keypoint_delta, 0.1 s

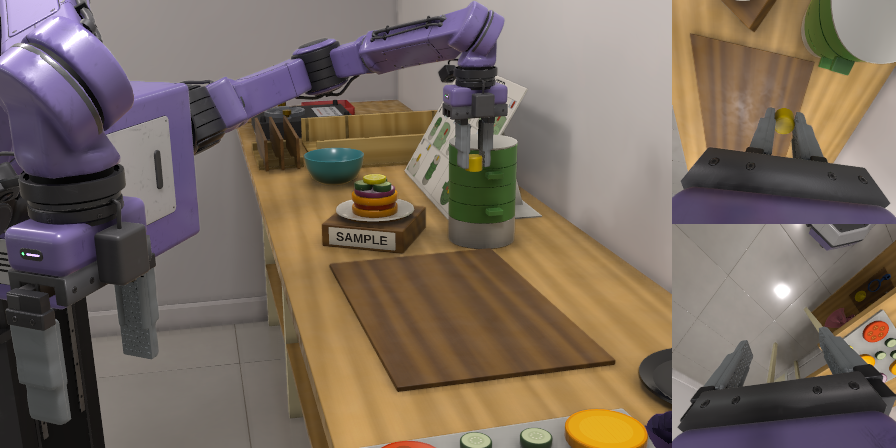R -185 294 574, 0 100 0, 40 0 92, 94. L 219 347 1398, 0 100 0, 98 0 21, 27. Base. Camera 543, -1 31 95, 100 3 0

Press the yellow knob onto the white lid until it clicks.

R500500500 L517477567476499496525500506 B500500500
